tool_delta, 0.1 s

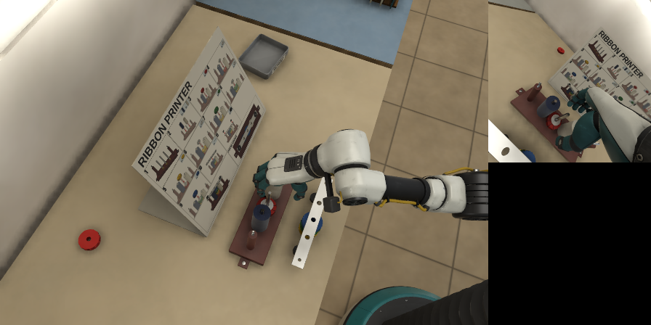R 119 839 382, 1 100 0, -99 1 16, 64, tips 15 7 125, 21 86 126, 4 86 126, -12 86 122, -28 89 109. Base. Camera 977, 4 88 48, 100 -5 0

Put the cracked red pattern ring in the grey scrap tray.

R496522535499499497501t500499500i500500500m500500500r500499500l500500500 B500500500
